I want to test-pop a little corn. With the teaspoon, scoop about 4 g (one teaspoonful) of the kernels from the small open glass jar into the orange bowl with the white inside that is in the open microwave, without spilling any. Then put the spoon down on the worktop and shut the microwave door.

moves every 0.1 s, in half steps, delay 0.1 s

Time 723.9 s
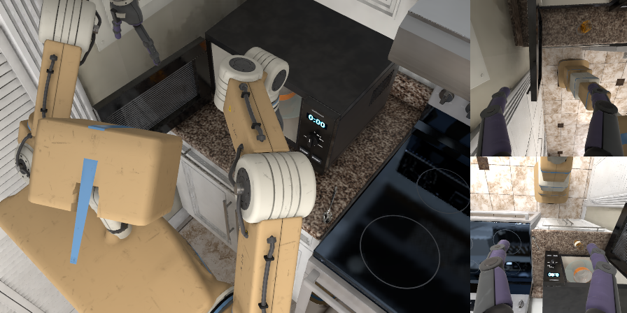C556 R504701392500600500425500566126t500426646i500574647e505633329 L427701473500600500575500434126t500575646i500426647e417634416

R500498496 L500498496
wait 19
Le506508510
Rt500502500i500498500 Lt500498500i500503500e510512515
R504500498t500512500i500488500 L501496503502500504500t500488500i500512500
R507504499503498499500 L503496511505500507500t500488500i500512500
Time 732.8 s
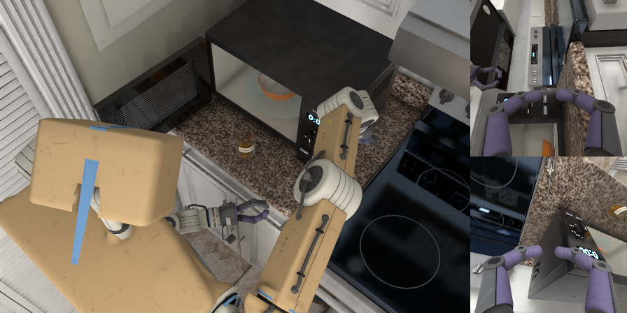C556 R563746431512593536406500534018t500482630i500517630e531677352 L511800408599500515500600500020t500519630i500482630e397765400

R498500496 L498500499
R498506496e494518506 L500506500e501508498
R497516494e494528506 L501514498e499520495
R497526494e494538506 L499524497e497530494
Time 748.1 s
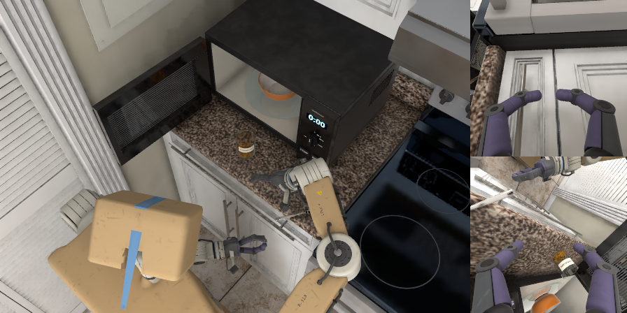C556 R512797427460583538414452516084t500449646i500550647e545738345 L511862408599500515500600500020t500519630i500482630e395828392

R484496523495566536500
R483498525496562539500
R483500525497562542500
R483502525497560546500
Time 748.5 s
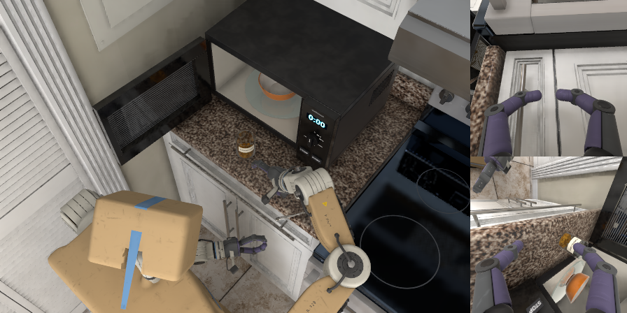C556 R508797433462574556452433556084t500449646i500550647e550751342 L511861408599500515500600500020t500519630i500482630e395828392

R482502524497558549500
R484502523499556550500e504558493
R484504523501556551500e503558490
R484506523502554554500
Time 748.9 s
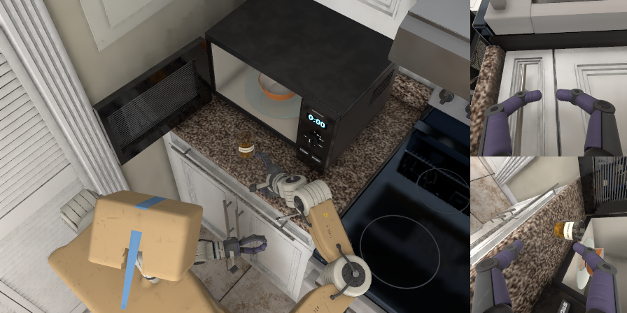C556 R506797439464564568498426568084t500449646i500550647e551760341 L511862408599500515500600500020t500519630i500482630e395828392

R482508524502550557500
R482506524505546560500
R484506523507544561500
R485508522508542562500
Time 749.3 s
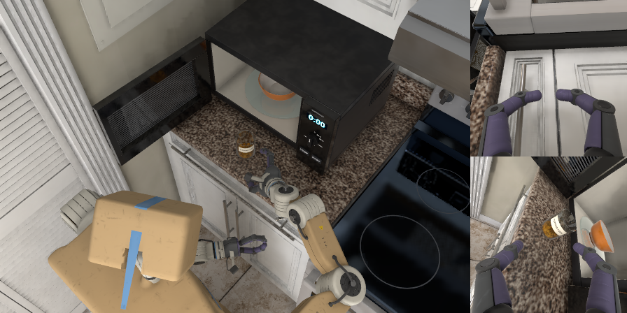C556 R502799445469547583556439556084t500449646i500550647e548779339 L511861408599500515500600500020t500519630i500482630e395828392

R484510521509538565500
R482510520512534564500
R485508519511532562500e454572483
R487506515511526553500
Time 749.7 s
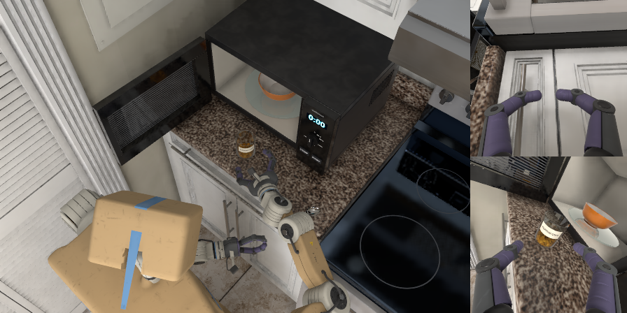C556 R500801450474531591588468536084t500449646i500550647e542792336 L511862408599500515500600500020t500519630i500482630e395828392

R489504512512520544500
R493502508509512528500
R495502504505508519500
R496498500504504509500
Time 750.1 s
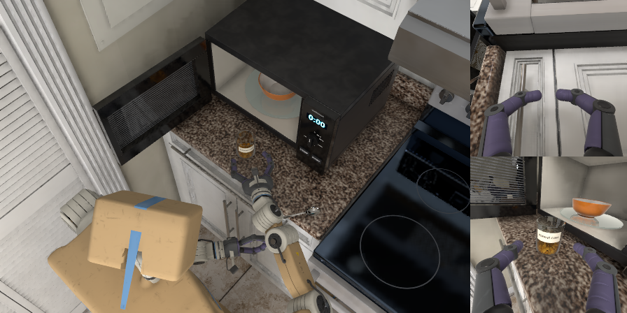C556 R498802453480518596598496521084t500449646i500550647e534802334 L511861408599500515500600500020t500519630i500482630e395828392

R497498498502502504500
hold
hold
R499500506
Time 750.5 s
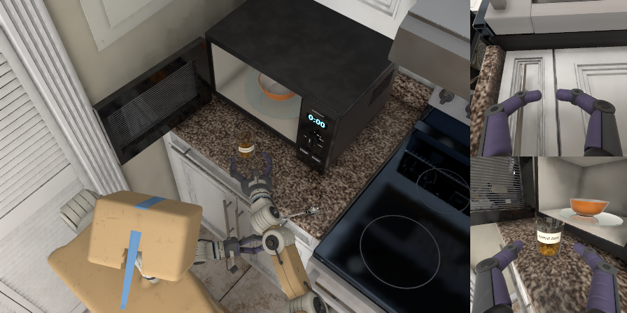C556 R498802453481516597598500519084t500449646i500550647e532804334 L511861408599500515500600500020t500519630i500482630e395828392

R499504513
R497510526
R495514534
R493512537500502500500
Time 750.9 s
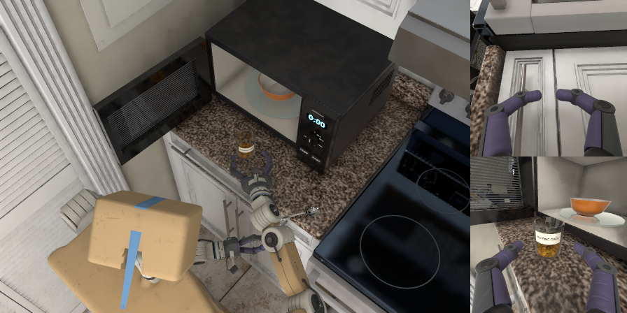C556 R498804457481516597598500519084t500449646i500550647e531803336 L511861408599500515500600500020t500519630i500482630e395828392

R494508535
R493504533
R495502529
R495500520
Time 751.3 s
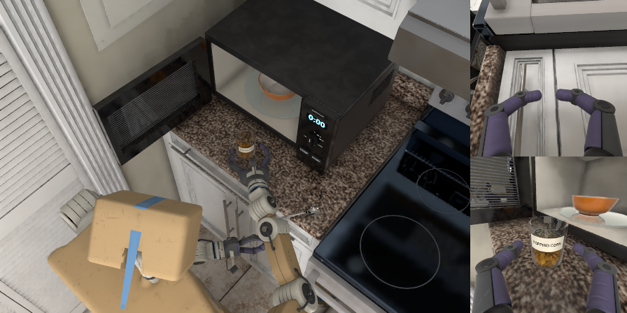C556 R496806465482516597598500518084t500449646i500550647e525800342 L511861408599500515500600500020t500519630i500482630e395828392

R498498512
R498498503
hold
hold
